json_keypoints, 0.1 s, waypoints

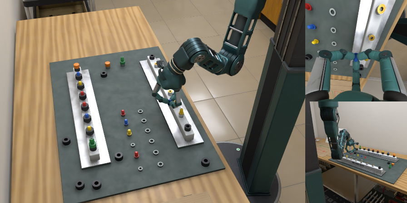R 376 198 970, 0 1 -100, -100 10 0, 8, tips 0 -13 136, 10 6 136, -11 6 136. Base. Camera 468 1140 1804, -2 -75 -66, -100 3 0
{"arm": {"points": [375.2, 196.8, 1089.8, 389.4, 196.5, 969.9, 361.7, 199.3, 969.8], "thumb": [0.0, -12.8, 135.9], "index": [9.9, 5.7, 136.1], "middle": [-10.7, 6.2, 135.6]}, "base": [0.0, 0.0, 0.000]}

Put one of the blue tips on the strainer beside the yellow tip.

{"arm": {"points": [356.5, 158.2, 1089.8, 366.4, 157.6, 969.8, 346.4, 159.0, 969.8], "thumb": [0.0, -9.8, 134.0], "index": [5.1, 2.9, 133.1], "middle": [-6.9, 4.3, 133.0]}, "base": [-0.1, 0.0, 0.000]}
